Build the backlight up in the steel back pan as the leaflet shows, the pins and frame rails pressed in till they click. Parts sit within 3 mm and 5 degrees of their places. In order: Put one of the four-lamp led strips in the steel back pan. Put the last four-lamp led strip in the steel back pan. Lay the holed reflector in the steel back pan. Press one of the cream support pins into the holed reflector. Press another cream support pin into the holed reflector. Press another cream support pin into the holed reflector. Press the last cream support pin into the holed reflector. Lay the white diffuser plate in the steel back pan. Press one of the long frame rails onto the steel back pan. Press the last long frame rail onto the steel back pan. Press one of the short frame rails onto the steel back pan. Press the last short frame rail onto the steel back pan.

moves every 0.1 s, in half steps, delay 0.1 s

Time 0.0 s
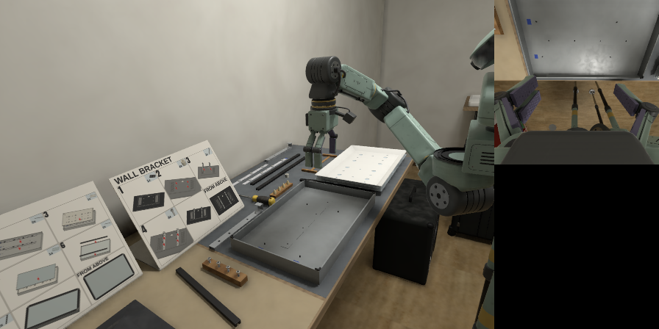C520 R547574447500600500561500579120e613548497

hold
B504499500
B513496500
B526491500
B539487500
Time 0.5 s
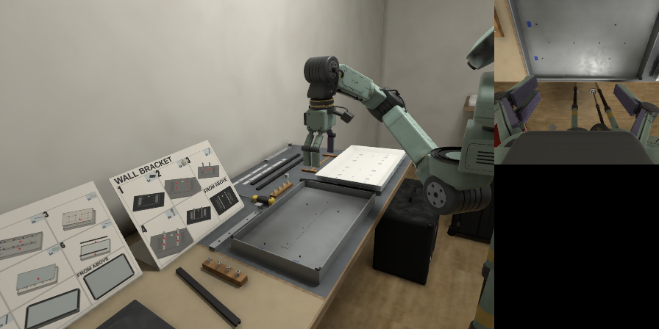C520 R545573450500600500561500579120e612548499

B548484500
B555482500
B560481500
B559481500
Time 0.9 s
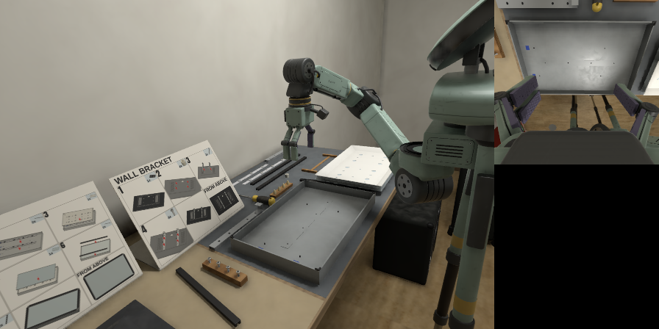C520 R532573469500600500561500579120e600548516

B555482500
B549483500
B541486499
B530490499
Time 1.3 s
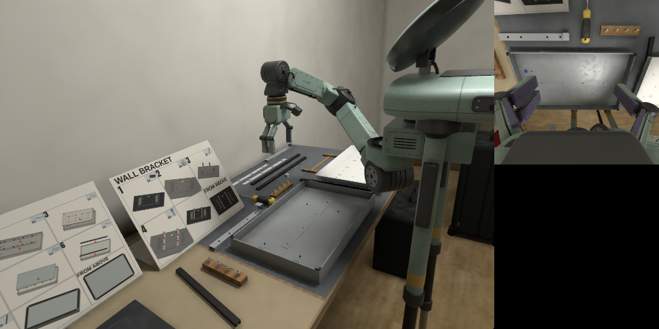C520 R518574489500600500561500579120e586548537

B518495500
hold
hold
hold
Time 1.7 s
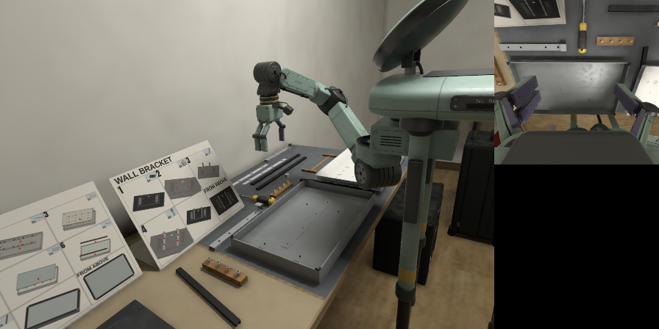C520 R514574495500600500561500579120e580548545

hold
hold
hold
R494504511500506500460
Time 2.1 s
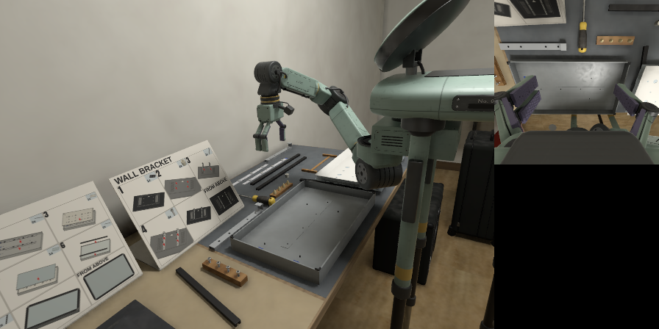C520 R515574495500600500561500579120e581548545

R486508528500514500460
R478516550500526500460
R468522568500536500500
R457530588500546500500
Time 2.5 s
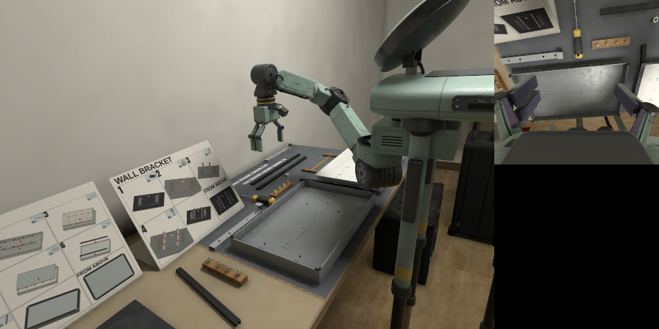C520 R511576502500600500572500569120e582549546

R451538599500552502500
R449544603502556502460e505506505
R451544603502556502460e498506502
R453546601502554502460e490512504
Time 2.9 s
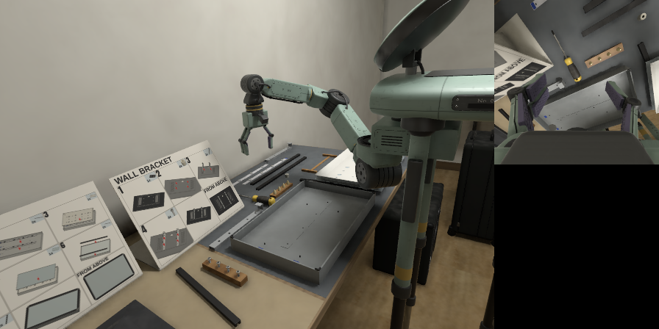C520 R501584524501600499593500537094e583552547

R451552601502554502460e483518507
R451556599502556502460e475520506
R452558597502556502460
R452560597502556502460
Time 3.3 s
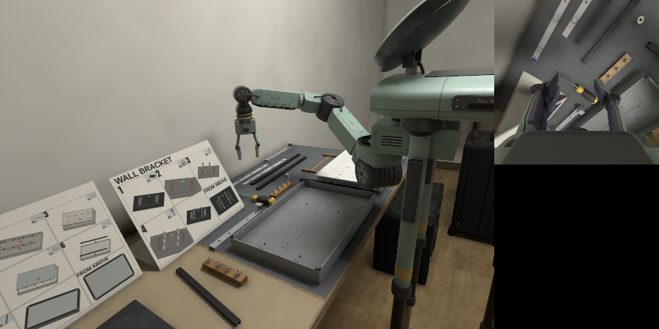C520 R491596545501600499600499496057e579555548

R452562595502556502500
R455564590502554502500
R458564583502550502500
R466558566502540502500
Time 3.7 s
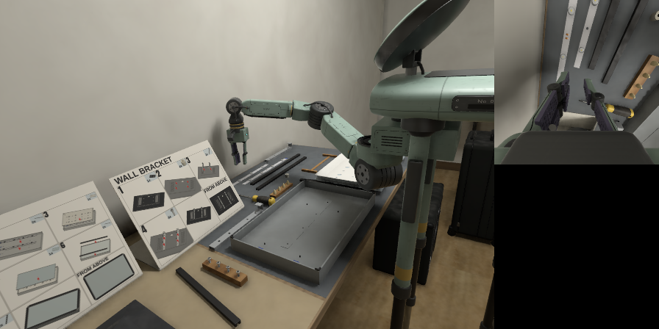C520 R481609565501600499590499457022e570562549

R473548549502530502500
R484534529502518502500
R492520511502508502500
R496508503
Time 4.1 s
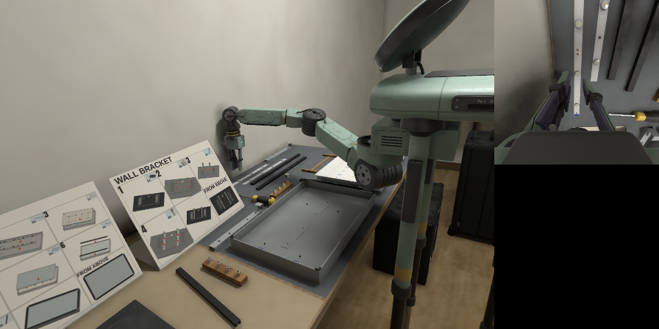C520 R477619574501600499580499440021e562569549

hold
hold
hold
hold
R500512498
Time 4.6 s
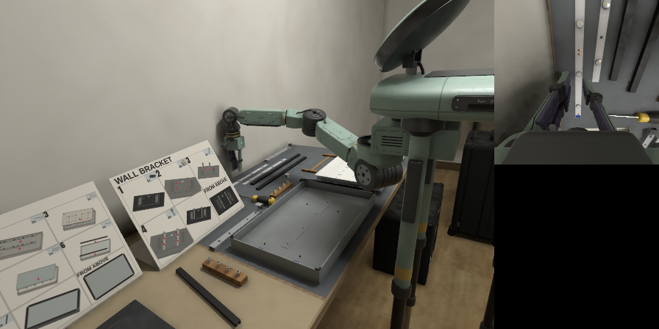C520 R477619574500600500580500440021e562569549

R501524496
R503540493
R503550495
R501550496
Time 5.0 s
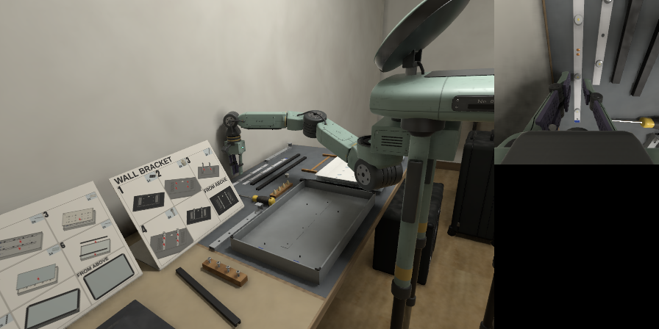C520 R477625573500600500580500440021e563571550

R500542498
R500524500
R500512500
R500506500
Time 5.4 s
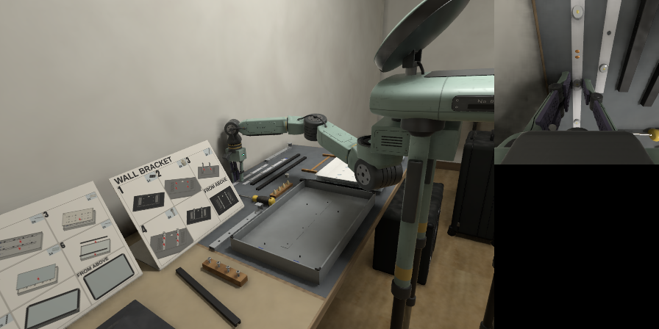C520 R477633573500600500580500440021e565575552

hold
hold
R500502500500500500490
R500502500500500500490
R500502500500500500490
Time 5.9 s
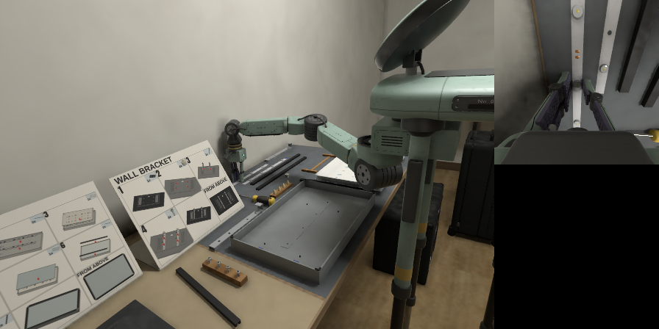C520 R477633573500600500580500440020e565575552

R500502500500500500483
hold
hold
hold
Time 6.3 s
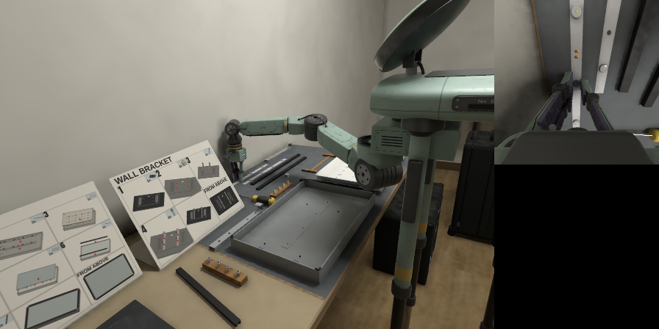C520 R477633573500600500580500440012e565575552

hold
R500494500
R500484500
R500464500
R500448500
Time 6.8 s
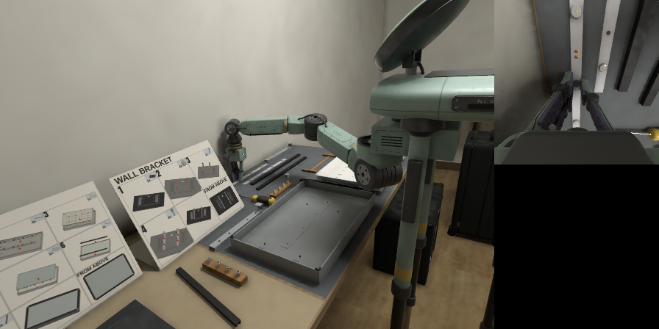C520 R477632573500600500580500440012e565574552

R502434498
R509434493
R525440480
R545458467
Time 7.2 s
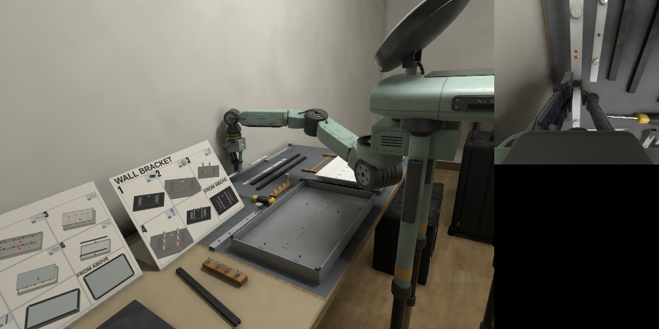C520 R478619572500600500580500440012e565568550

R567474451
R583488434
R589494421e593490514
R583492412e583500511
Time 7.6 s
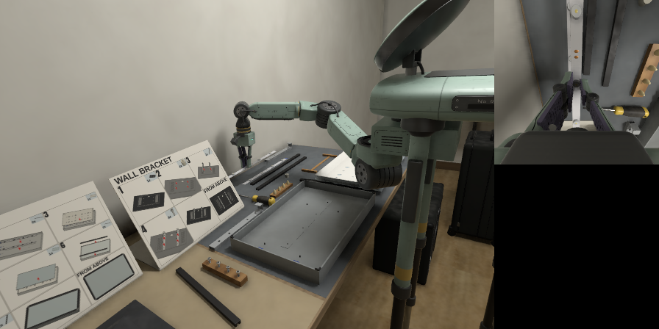C520 R491612562499600501580501440012e581562552

R568488402e561494503
R552484393e538490498
R537482385498502498500e511506502
R527482378e494502501
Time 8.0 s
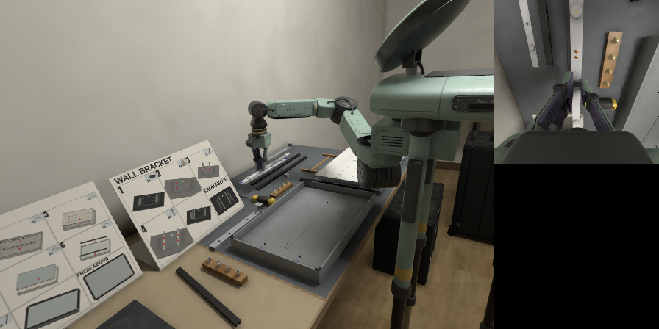C520 R506610541499600501580501440012e595560553

R523486375
R522490371e471494496
R523496375e460506500
R522502373e452494493
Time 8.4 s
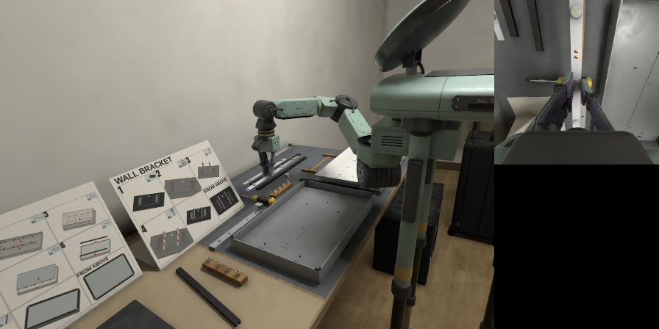C520 R511607515499600501579501439012e592559552

R521508375e438502494
R521512375e427506489
R521520379e415516487
R520526383e410512480
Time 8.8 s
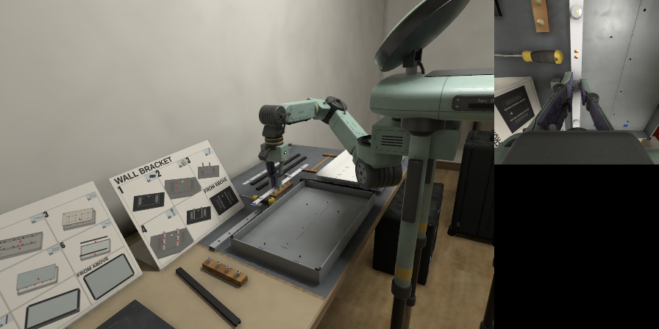C520 R516608488500600501579501439012e580559551

R518534406e422512480
R513540429498502498500e429528485
R508542458e450536494
R503540477498500500500
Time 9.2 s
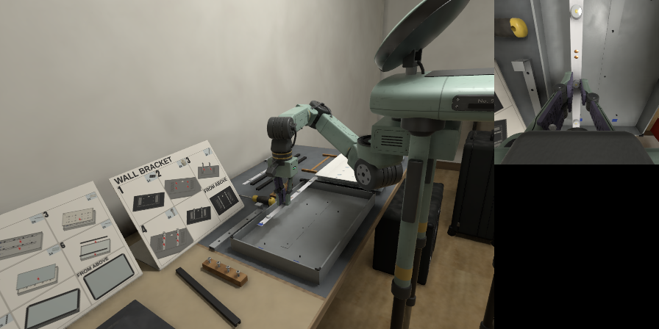C520 R520615468500600501579501439012e563562547

R501530492
R500518498
R500510500
hold
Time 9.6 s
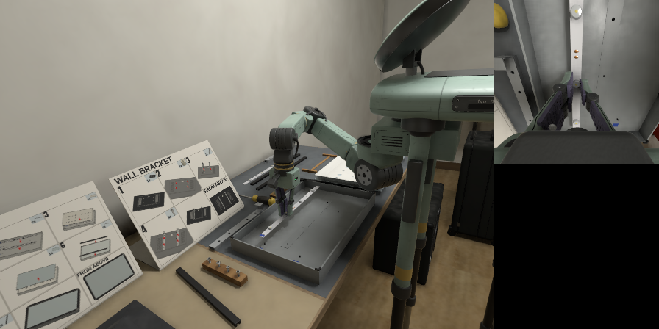C520 R520622465500600500579500439012e559566546

hold
hold
hold
R500508500
R500516500
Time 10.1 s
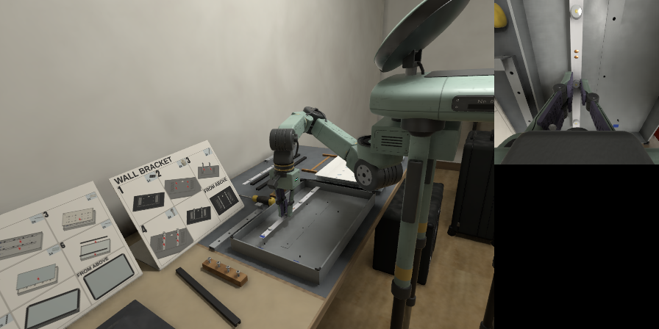C520 R520622465500600500579500439012e559566546

R500524500
R500528500
R500524500
R500520500
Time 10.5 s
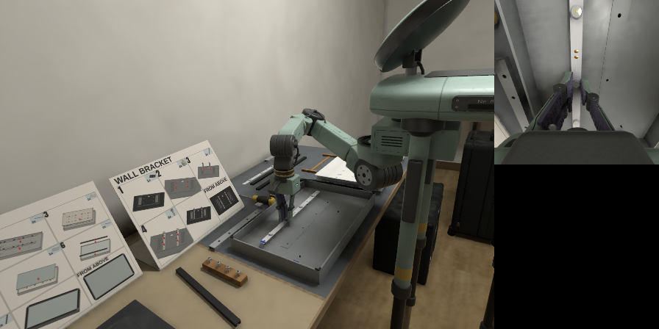C520 R520628465500600500579500439012e558568547

R500512500
R500508500
hold
hold
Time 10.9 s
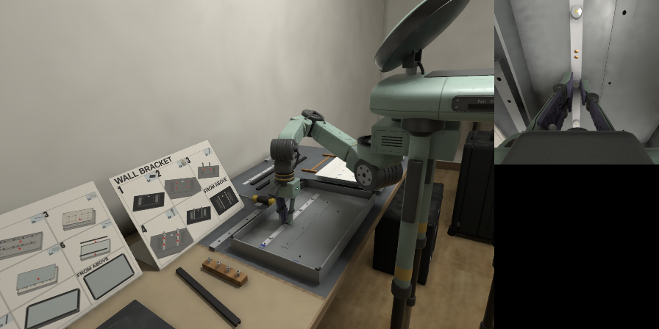C520 R520630465500600500579500439012e558569547

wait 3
R500500500500500500514
R500500500500500500509
hold
hold
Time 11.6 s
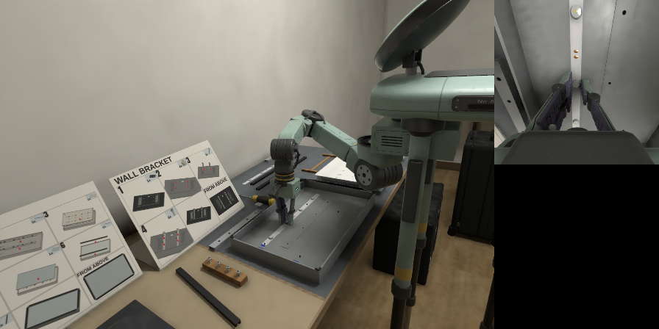C520 R520630465500600500579500439019e558569547

hold
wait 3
R500492500
R500482500
R500466502
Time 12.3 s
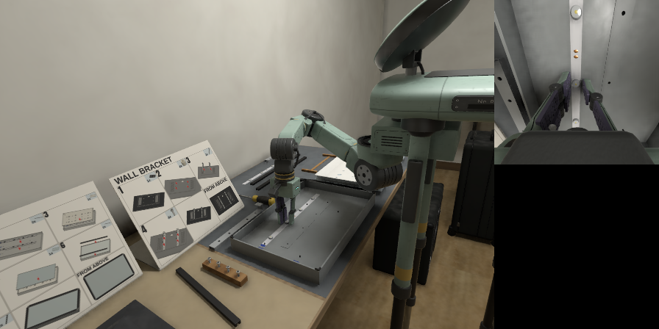C520 R520629465500600500579500439021e558569547

R499454506
R497448523
R494450541
R492460568
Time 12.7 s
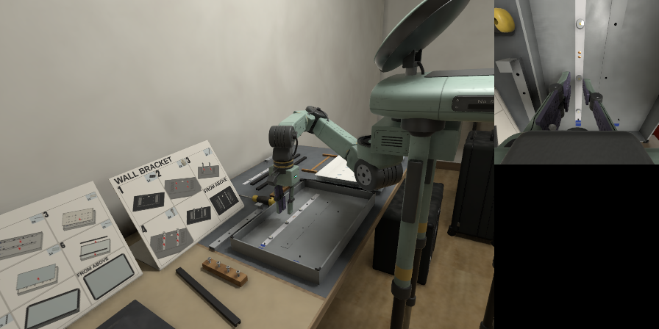C520 R520619468500600500579500439021e561566547

R488470593
R487480609
R486484618e585506523
R485486622e581498516
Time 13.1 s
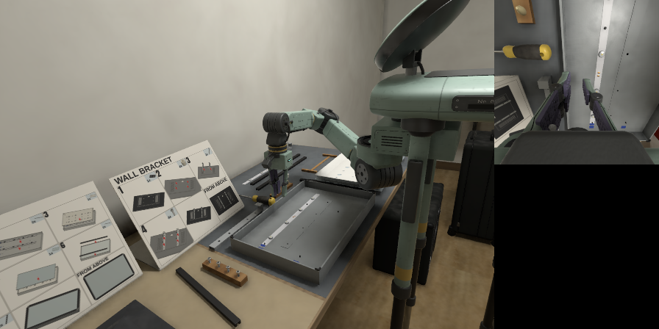C520 R517613489500600499579500439021e575570554

R484490620e574490509
R484494620e565486502
R486496620e549498502
R485498624
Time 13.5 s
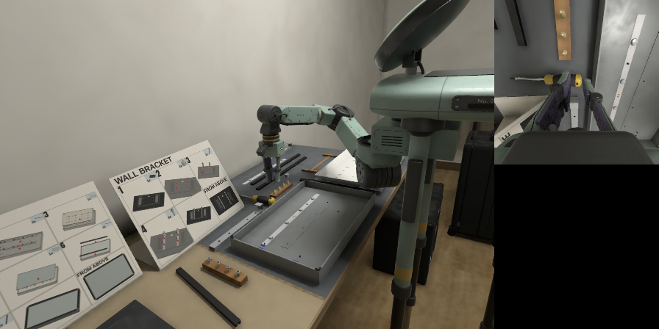C520 R514611515500600499579500439021e591569556

R485500624e530498499
R485504622e525482494
R485504624
R484506620
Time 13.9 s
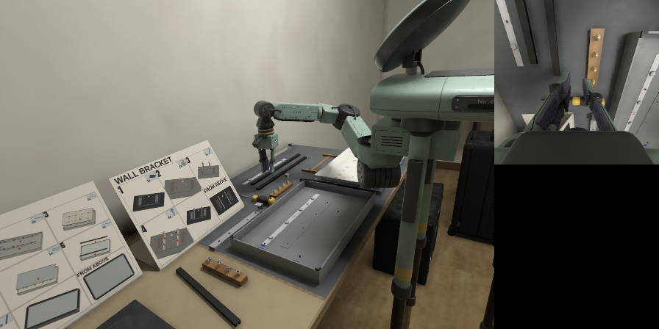C520 R511610541500600499579499439021e598569556

R483510622
R484514620
R484516620
R484520618
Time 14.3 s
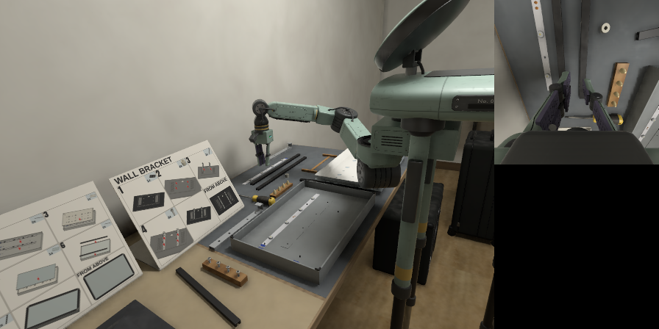C520 R508612567500600499579499439021e596571557

R485522610
R488524589
R490524564
R494522537
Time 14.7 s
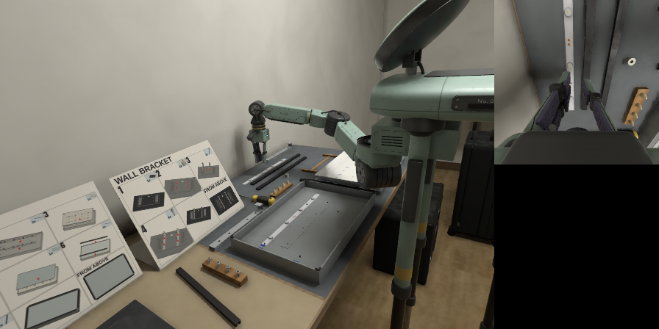C520 R506617588500600499579499439021e589575557

R495516517
hold
R498502500
hold
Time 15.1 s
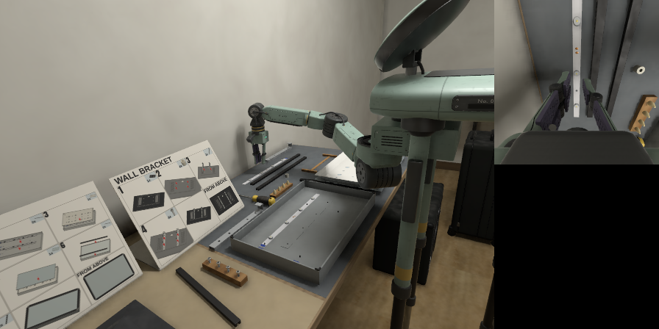C520 R505620592500600500579500439021e587576558

hold
hold
R500510500
R500524500
R500540500
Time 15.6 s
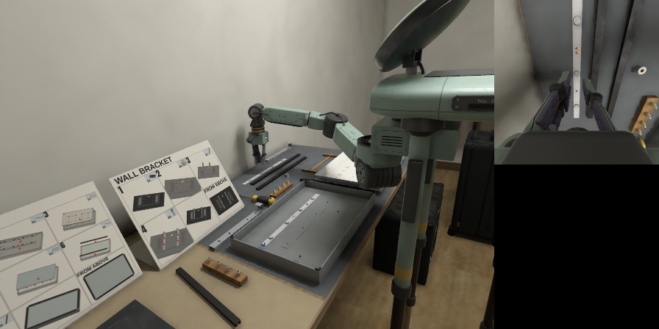C520 R505621592500600500579500439021e587577558

R498548500
R498548500
R500538500
R500524500
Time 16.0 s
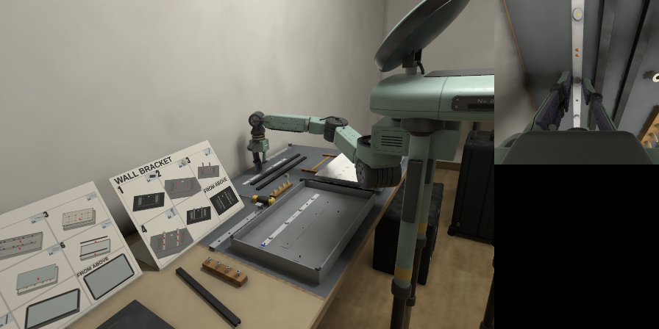C520 R505631592500600500579500439021e588581559

R500512500
hold
R500502500
hold
R500502500500500500479
hold
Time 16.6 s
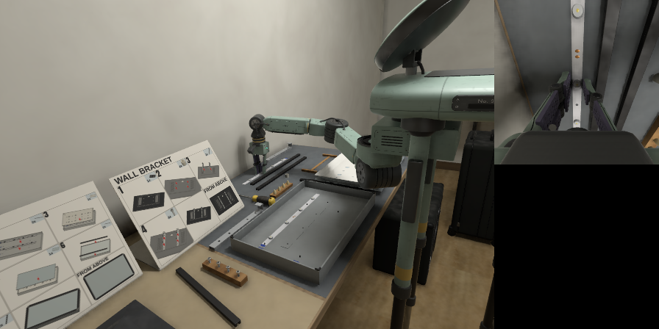C520 R505633592500600500579500439021e589583559

hold
hold
hold
hold
